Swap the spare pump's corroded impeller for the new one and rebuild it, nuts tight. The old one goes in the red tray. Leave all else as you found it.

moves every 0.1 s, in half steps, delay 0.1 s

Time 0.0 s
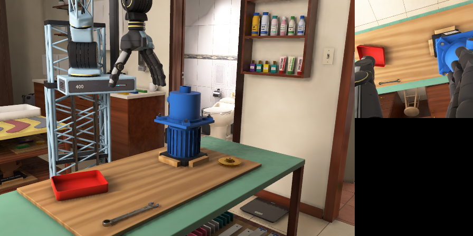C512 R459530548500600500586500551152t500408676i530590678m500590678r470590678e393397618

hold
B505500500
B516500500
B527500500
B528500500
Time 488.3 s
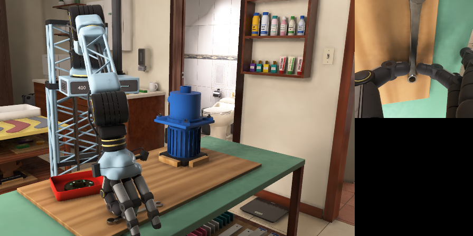C512 R462606444511599492568486428012t500480658i530600675m500516660r470598675e418480544

R505424514504500505500t500492501i500516489r500515489
R508406521506500508500t500496500i500510492r500511491
R509400528507500510500i500506495r500507494
R509400533508500511500i500503497
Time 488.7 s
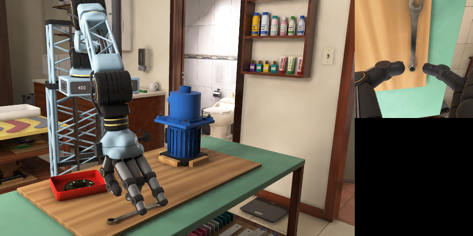C512 R462592447508599494568490427033t500471658i530621660m500527660r470620661e420471547

R508406531508500511500i500503497
R508428521506500508500
R505454514505500506500i500504496
R500480507
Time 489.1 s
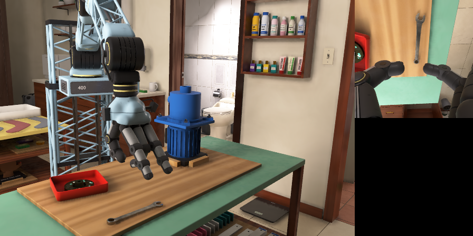C512 R464573453502600498568498427034t500470657i530621660m500528660r470624657e423459553

hold
hold
R500500500
hold
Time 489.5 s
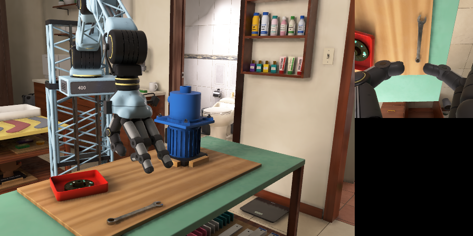C512 R464571454500600500568500427034t500470658i530622660m500528660r470624657e423459554

hold
hold
hold
hold
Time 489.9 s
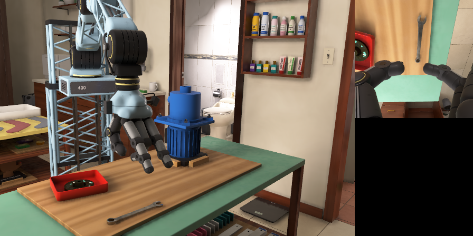C512 R464571454500600500568500427034t500470658i530622660m500528660r470624657e423459554

hold
hold
hold
hold
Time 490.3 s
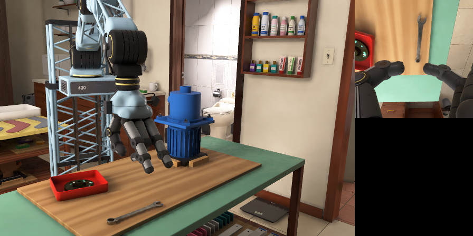C512 R464571454500600500568500427034t500470658i530622660m500528660r470624657e423459554

done
